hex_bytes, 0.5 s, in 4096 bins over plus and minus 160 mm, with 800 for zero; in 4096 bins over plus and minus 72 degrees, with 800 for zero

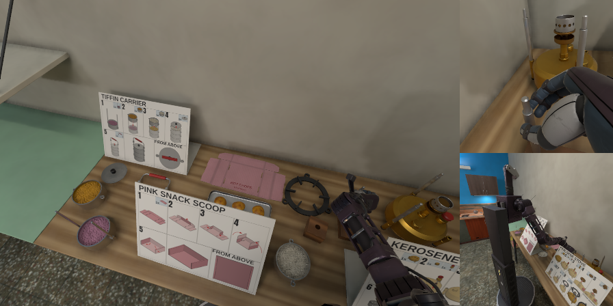R 461 685 363, 20 69 69, 96 0 -28, 15, tips 13 26 103, 20 54 105, 5 54 105, -8 34 55, -18 33 50. Base. Camera 818, 0 78 62, 100 0 0

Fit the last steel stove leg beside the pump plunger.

800800800800800800FFF80085481280179280480A7888068007FF80580C8017FA800800800
